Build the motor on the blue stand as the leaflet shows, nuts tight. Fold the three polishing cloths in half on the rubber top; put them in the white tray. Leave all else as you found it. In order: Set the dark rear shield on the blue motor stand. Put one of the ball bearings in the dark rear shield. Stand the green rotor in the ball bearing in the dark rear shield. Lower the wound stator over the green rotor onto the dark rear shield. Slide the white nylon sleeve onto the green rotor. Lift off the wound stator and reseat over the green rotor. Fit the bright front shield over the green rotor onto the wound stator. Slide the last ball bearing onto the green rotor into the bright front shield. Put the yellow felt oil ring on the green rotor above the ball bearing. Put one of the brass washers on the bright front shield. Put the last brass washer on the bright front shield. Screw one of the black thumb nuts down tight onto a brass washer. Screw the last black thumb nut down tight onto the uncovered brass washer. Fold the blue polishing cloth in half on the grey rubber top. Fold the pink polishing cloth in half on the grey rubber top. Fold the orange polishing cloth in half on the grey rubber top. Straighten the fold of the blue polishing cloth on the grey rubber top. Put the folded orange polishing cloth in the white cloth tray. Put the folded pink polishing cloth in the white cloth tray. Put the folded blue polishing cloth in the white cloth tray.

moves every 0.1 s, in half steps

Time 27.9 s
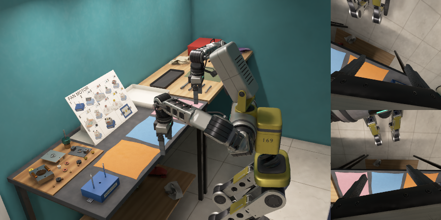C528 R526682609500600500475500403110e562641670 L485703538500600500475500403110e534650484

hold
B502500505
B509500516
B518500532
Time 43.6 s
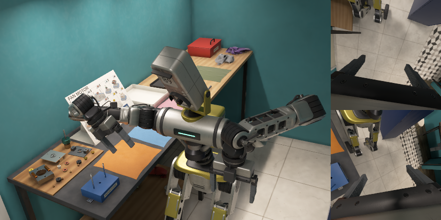C528 R446671491557581486565445448110e392664557 L537680435500600500588500453110e601628470

R418550525497528486500e491566586
R419552534499530490500e500556592
R420554544502530494500e510538599
R422554550504530500500e518522596
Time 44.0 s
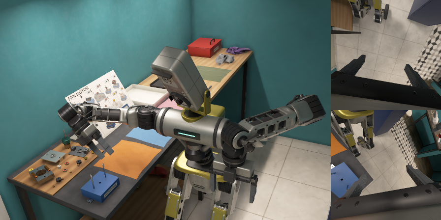C528 R428683499560575472547439436110e393676577 L537680435500600500588500453110e601628470

R425552556505530506500e528508597
R431548565509530511500e535496589
R438540569513528513500e540480581 Le500498500
R444534570517524517500e542464572
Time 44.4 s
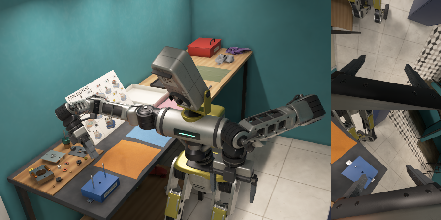C528 R413693512548580465535446424110e400675597 L537680435500600500588500453110e601628470

R446530572520522522500e545452566
R454518571520520524500e544444550
R461510563520516522500e543440540
R467506560522512522500e542434527
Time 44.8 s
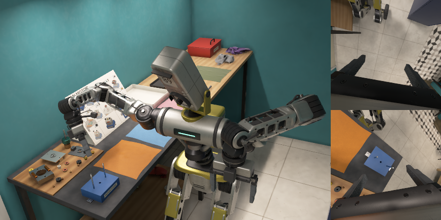C528 R403697527529592472530463412110e410663609 L537680435500600500588500453110e601628470

R474502554522508522500e539438519
R478496546520504522500e535442509
R481492539520502520500e532444503
R483492533519502518500e526448496
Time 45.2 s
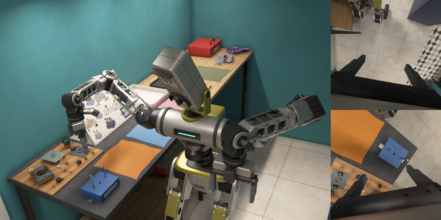C528 R398697537512598486530483406110e418650612 L537680435500600500588500453110e601628470

R488492527517500515500e525454494
R490492521515500513500e521460492
R493492513513500511500e515468491
R495494510509500507500e511478493
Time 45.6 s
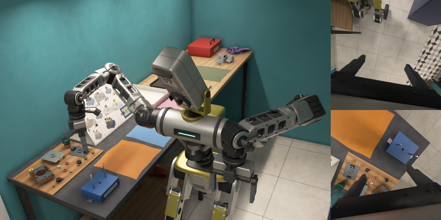C528 R395695542502600498531497405110e422641610 L537680435500600500588500453110e601628470

R497496508506498504500e508486497
hold
hold
hold
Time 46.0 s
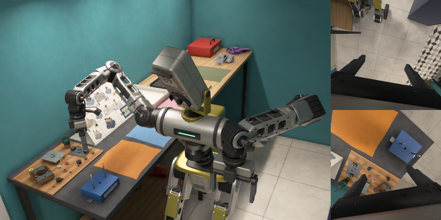C528 R395695543500600500532500405110e423639609 L537680435500600500588500453110e601628470

R493506509500504500500
R488512521500510500500
R481516535500514500500 L500500500
R476522544500518500495
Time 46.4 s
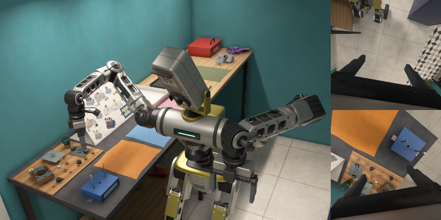C528 R393697547500600500526500403110e425640612 L537680435500600500588500453110e601628470

R469530558500522500500
R465534565500524500500
R464534567500524500500
R465532561500524500496
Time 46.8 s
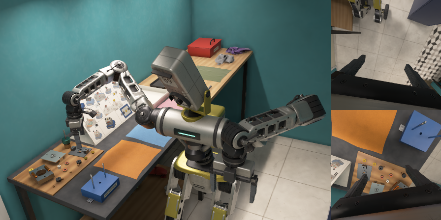C528 R385704561500600500509500400105e430641617 L537680435500600500588500453110e601628470

R470528554502522500500
R476524546502518502500
R481518537500514502500
R484514529500512500500
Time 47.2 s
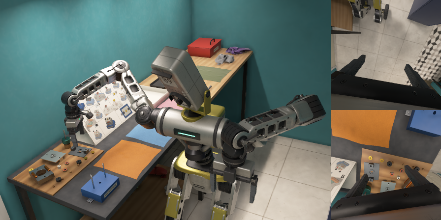C528 R380709571500600500495500400101e433642619 L537680435500600500588500453110e601628470

R488510519
R493506511500504500500
R498502506
hold
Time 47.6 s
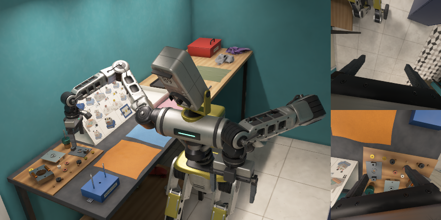C528 R378711574500600500491500400101e433643619 L537680435500600500588500453110e601628470

R500500500
hold
R500500502
R495506508502504500500
R491514517500508500497
R488524527500512500500
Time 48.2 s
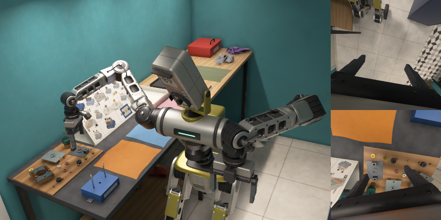C528 R377712576500600500488500401098e433643619 L537680435500600500588500453110e601628470

R485532537500514500500
R480536545500518500500
R478540546500520500500
R478538544500518500500
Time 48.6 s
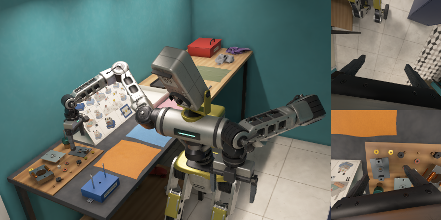C528 R373720585500600500475500403098e433645620 L537680435500600500588500453110e601628470

R481532539500514502497
R485524531502512502500
R490518523502510500500
R493514515500508500500
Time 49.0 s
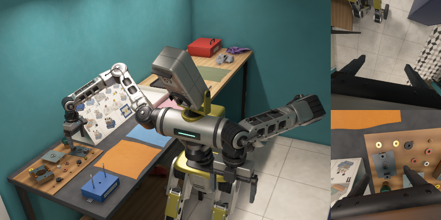C528 R370726592500600500466500406095e431646620 L537680435500600500588500453110e601628470

R495510510
R498504506
R500500502
hold
hold
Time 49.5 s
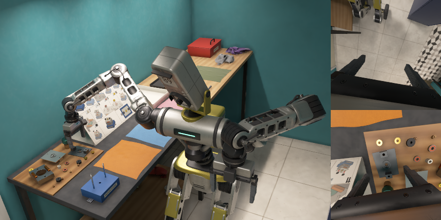C528 R369727593500600500464500407095e431647620 L537680435500600500588500453110e601628470

hold
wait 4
R500508500
R500518498500502500496
R502526496
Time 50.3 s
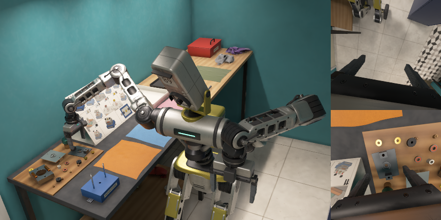C528 R369730593500600500463500407091e431647620 L537680435500600500588500453110e601628470

R502532496
R502534496
R502534498
R500530498
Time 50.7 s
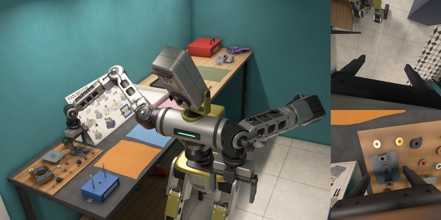C528 R370737593500600500463500407091e428649620 L537680435500600500588500453110e601628470

R500526500
R500520500
R500516500
R500510500
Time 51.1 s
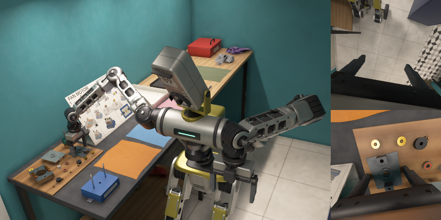C528 R370741592500600500463500407091e427650619 L537680435500600500588500453110e601628470

R500506500
hold
hold
hold
R500502500
hold
hold
hold
R500500500500500500493
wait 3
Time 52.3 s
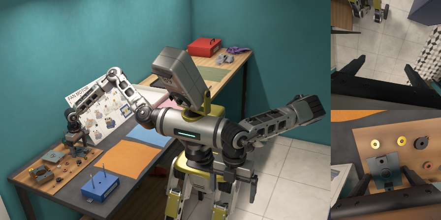C528 R370741592500600500463500407091e426651619 L537680435500600500588500453110e601628470

hold
hold
R500500498
hold
R500500500
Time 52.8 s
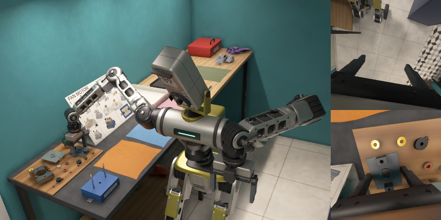C528 R370741592500600500463500407084e426650619 L537680435500600500588500453110e601628470

hold
hold
R500500500500500500492
hold
R500500500500500500492
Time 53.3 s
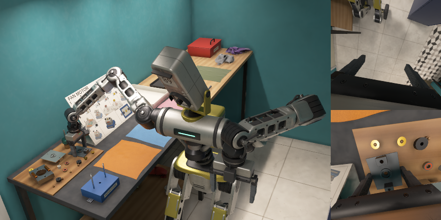C528 R370741592500600500463500407078e427651619 L537680435500600500588500453110e601628470

hold
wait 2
R500490500
R500478500
R500466500
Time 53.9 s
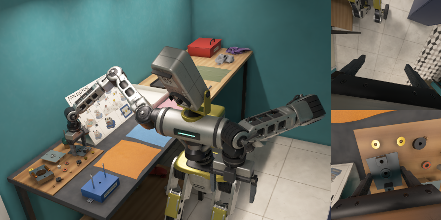C528 R370739592500600500463500407078e427650619 L537680435500600500588500453110e601628470

R502456498
R502444496
R502436494500498500500
R510432481500490500500
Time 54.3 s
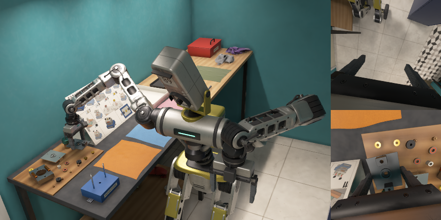C528 R370728592500600500464500407078e431646620 L537680435500600500588500453110e601628470

R519436465500480500500
R526456452500472498500
R531476444500468498500
R531488440500466500500
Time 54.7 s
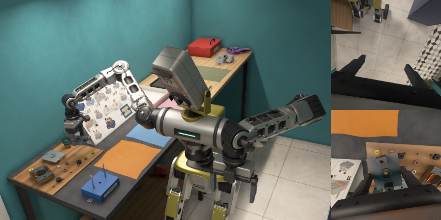C528 R375718582500600500483500402078e434643620 L537680435500600500588500453110e601628470

R531488440500466500500
R531488440500466500500
R531490440498464500500
R531490440498464500500
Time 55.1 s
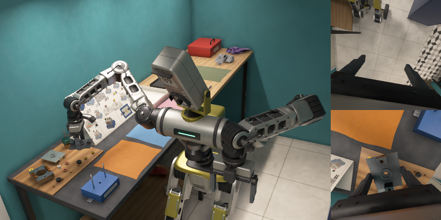C528 R382715569500600500509500400078e432643619 L537680435500600500588500453110e601628470

R529488440500466500500
R529488444500470498500
R526490450500472498500
R522492458500474500500
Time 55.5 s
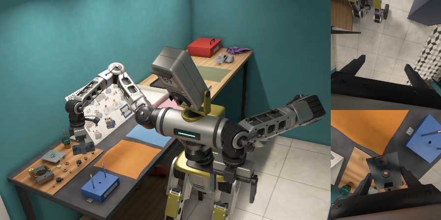C528 R388713557500600501533500405078e427644616 L537680435500600500588500453110e601628470

R517494463498478500500
R517494469498484500500
R514496477500488500500
R507496485500490500500
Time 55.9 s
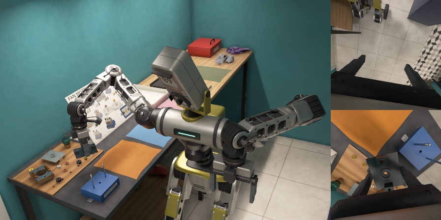C528 R392712550500600500545500411078e423646614 L537680435500600500588500453110e601628470

R505498490
R502498496500498500500
hold
hold
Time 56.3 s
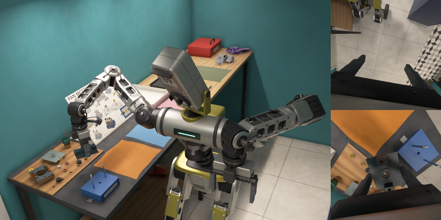C528 R392711549500600500548500412078e422646614 L537680435500600500588500453110e601628470

R500500500
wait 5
R500500494500496500500
R503500488500492500500
R503500482500486500500
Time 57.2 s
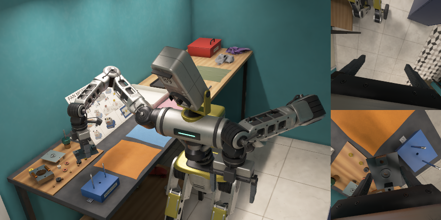C528 R393711547500600500551500414078e421647613 L537680435500600500588500453110e601628470

R506500478500482500500
R506500472500478500500
R507500468500474500500
R509500465500472500500
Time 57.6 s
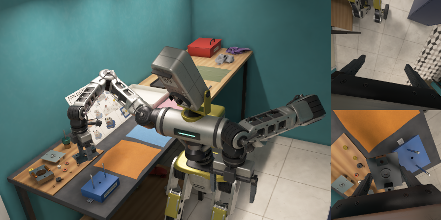C528 R394712541500600500566500425078e416650610 L537680435500600500588500453110e601628470

R509500465500472500500
R507500466500474500500
R507500468498476500500
R506500472500478500500
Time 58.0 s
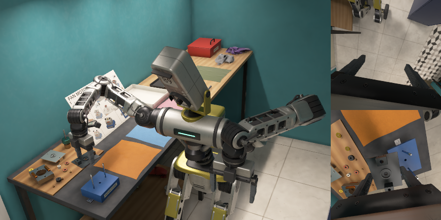C528 R396712534500600500579500439078e409655605 L537680435500600500588500453110e601628470

R506500476500480500500
R504500478500484500500
R503500482500486500500
R503500486500488500500
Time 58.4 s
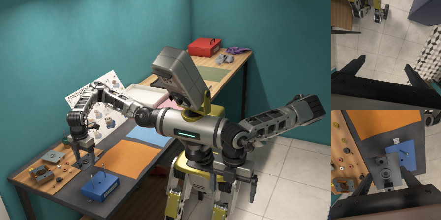C528 R397712529500600500586500449078e405660601 L537680435500600500588500453110e601628470

R503500488500492500500
R503500492500494500500
R502500496
R500498498500498500500
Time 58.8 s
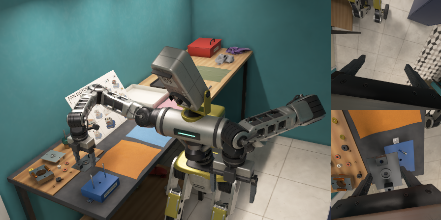C528 R397712528500600500588500452078e403663599 L537680435500600500588500453110e601628470

R500500498
hold
hold
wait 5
R512498495
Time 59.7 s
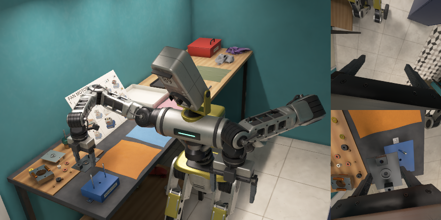C528 R397712528500600500588500453078e403663599 L537680435500600500588500453110e601628470

R525500486
R534502481
R538502479
R536500481e472594454
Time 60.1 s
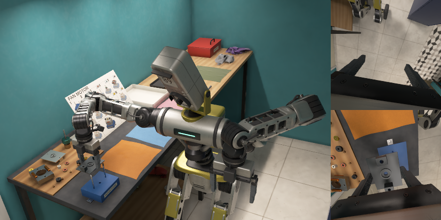C528 R404712524500600500588500453078e398674594 L537680435500600500588500453110e601628470

R532500483
R525500484
R521502490e492526475
R512504495e497502492
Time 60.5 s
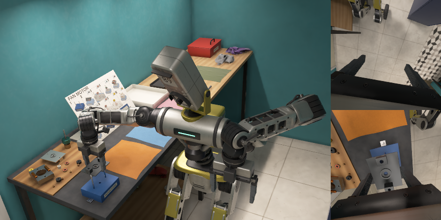C528 R410712521500600500588500453078e395687585 L537680435500600500588500453110e601628469

R506504497e500494500
Re500496504
hold
hold
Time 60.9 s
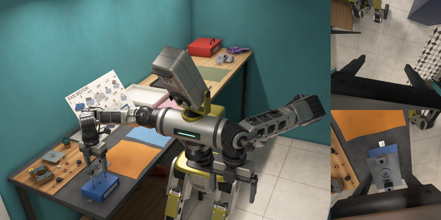C528 R410713520500600500588500453078e395686585 L537680435500600500588500453110e601628470

hold
hold
R500502500
Re501486508
R500504500
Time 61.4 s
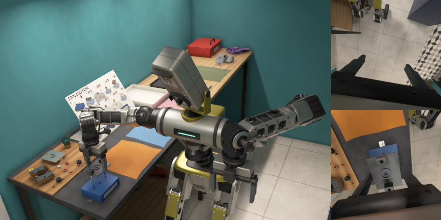C528 R410713520500600500588500453078e395685585 L537680435500600500588500453110e601627469

R500506500
R500508500
R500506500
R500504500
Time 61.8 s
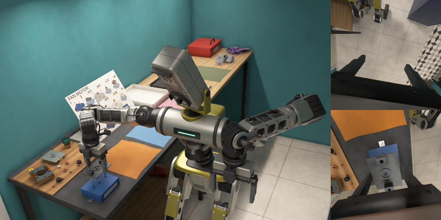C528 R410715520500600500588500453078e395684586 L537680435500600500588500453110e601627469

R500504500
hold
hold
hold
R500502500
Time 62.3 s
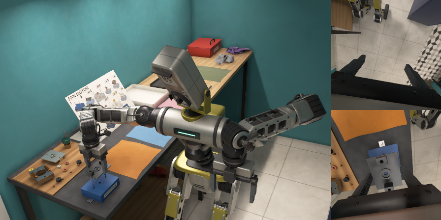C528 R410715520500600500588500453078e395684587 L537680435500600500588500453110e601627469

R500508500
R500516500
R500520500
R500522500
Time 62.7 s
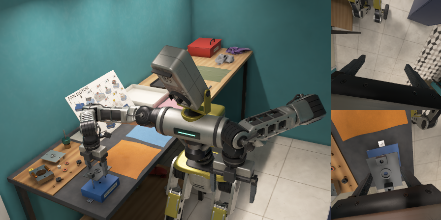C528 R410719520500600500588500453078e396683588 L537680435500600500588500453110e601627469

R500524502
R500526502
R500526500
R500526500
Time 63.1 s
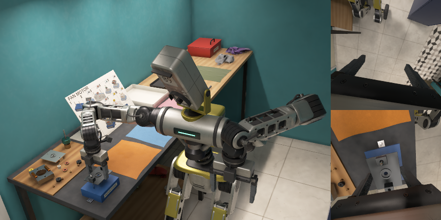C528 R410724520500600500588500453078e397681590 L537680435500600500588500453110e601627469

R500526500
R500524500
R500522500
R500518500
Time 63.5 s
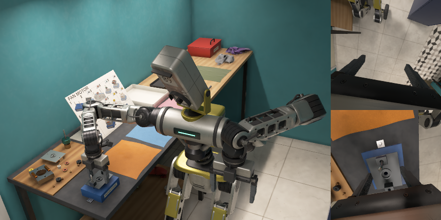C528 R410730520500600500588500453078e397680591 L537680435500600500588500453110e601627469

R500514500
R500508500
R500504500
hold
